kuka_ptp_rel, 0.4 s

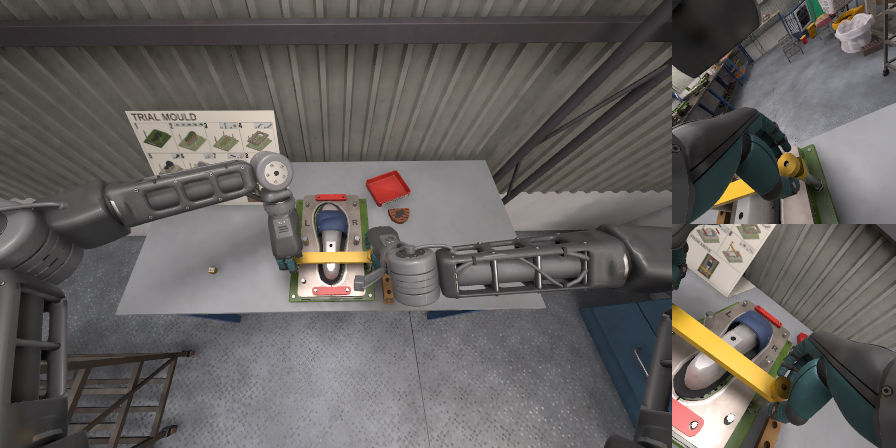R joints 99 45 -113 137 44 -75 97, 409 -95 132, -2 0 -100, 100 9 -2, 37, tips 16 20 124, 23 72 125, 4 72 125, -10 42 58. L joints 92 35 -104 97 126 -90 -111, 410 119 134, 0 0 -100, 98 22 0, 37, tips 16 -21 124, 24 -73 126, 6 -73 126, -10 -42 57. Torso joints 342. Base. Head 0 63. Camera 223 0 674, 45 0 -89, 0 -100 0

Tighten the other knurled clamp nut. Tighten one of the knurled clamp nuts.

R: PTP_REL {A1 4.84, A2 8.00, A3 -5.27, A4 -2.54, A5 9.25, A6 26.12, A7 -38.15}
R: GRIP(42.6)
R: SET_thumb({thumb_x -0.2, thumb_y 1.0, thumb_z 0.0})
R: SET_index({index_x -0.2, index_y -0.9, index_z 0.0})
R: SET_middle({middle_x 1.1, middle_y -0.6, middle_z 0.0})
R: SET_ring({ring_x 0.0, ring_y -1.0, ring_z 4.9})
L: PTP_REL {A1 3.30, A2 13.86, A3 -4.13, A4 12.12, A5 -0.94, A6 27.33, A7 35.18}
L: GRIP(42.6)
L: SET_thumb({thumb_x -0.8, thumb_y -1.0, thumb_z 0.0})
L: SET_middle({middle_x 1.0, middle_y 0.8, middle_z 0.1})
L: SET_ring({ring_x 0.1, ring_y 0.5, ring_z 4.9})
